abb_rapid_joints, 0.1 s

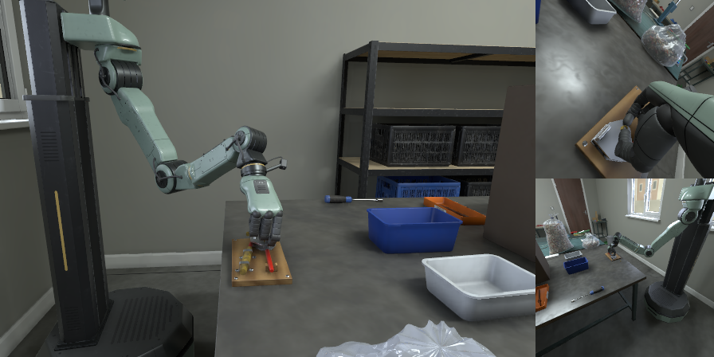R joints 48 34 86 -20 -94 27, 480 -529 30, -7 8 -99, 12 -99 -9, 0, tips 22 42 128, 24 69 130, 8 54 76, -13 52 68. Torso joints 484. Base. Camera 316 -1266 361, 22 95 -22, 97 -22 1
MoveAbsJ [48.4,34.0,85.9,-19.8,-93.9,27.4], vmax, fine, tool0;
g_MoveTo 0.4;
Set_thumb [21.7,42.0,127.8];
Set_index [24.4,69.3,130.3];
Set_middle [8.4,53.6,75.9];
Set_ring [-13.4,51.9,67.5];
Set_torso [484.0];
Set_base [0.0,0.0,0.0];

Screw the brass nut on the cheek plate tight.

MoveAbsJ [52.8,33.0,87.8,-5.8,-90.3,7.4], vmax, fine, tool0;
g_MoveTo 5.0;
Set_thumb [21.8,39.5,127.8];
Set_index [23.4,73.3,130.3];
Set_middle [8.4,53.4,75.7];
Set_ring [-13.4,52.0,67.6];
